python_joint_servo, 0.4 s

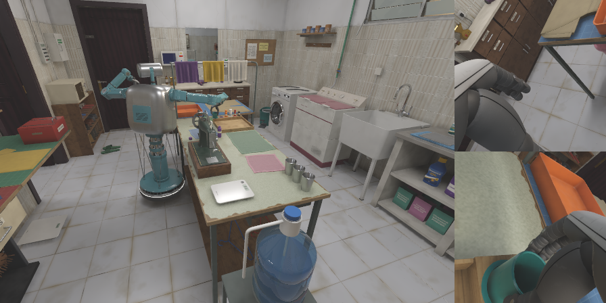R joints 77 73 -71 72 123 -79 -86, 476 -452 883, 1 1 -100, 21 98 2, 49, tips 15 12 124, 21 76 125, 3 76 125. L joints 11 80 41 127 86 -98 30, 391 411 1095, 0 0 -100, -100 0 0, 96, tips 15 12 123, 21 -106 124, 4 -106 125. Torso joints 248. Base. Camera -1637 -1167 1576, 86 23 -46, 27 -96 1
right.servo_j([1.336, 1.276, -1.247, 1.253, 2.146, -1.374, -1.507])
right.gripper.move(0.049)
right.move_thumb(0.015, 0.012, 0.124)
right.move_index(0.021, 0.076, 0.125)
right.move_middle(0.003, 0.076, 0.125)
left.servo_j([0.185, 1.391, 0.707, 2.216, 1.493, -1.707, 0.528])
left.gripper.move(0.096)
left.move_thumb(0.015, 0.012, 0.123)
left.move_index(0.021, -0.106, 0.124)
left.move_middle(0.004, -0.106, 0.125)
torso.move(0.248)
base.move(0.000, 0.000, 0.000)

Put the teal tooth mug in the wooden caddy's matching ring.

right.servo_j([1.333, 1.277, -1.246, 1.248, 2.150, -1.375, -1.513])
right.gripper.move(0.051)
right.move_thumb(0.015, 0.011, 0.124)
right.move_index(0.021, 0.077, 0.125)
right.move_middle(0.003, 0.077, 0.125)
left.servo_j([0.185, 1.392, 0.707, 2.216, 1.493, -1.706, 0.528])
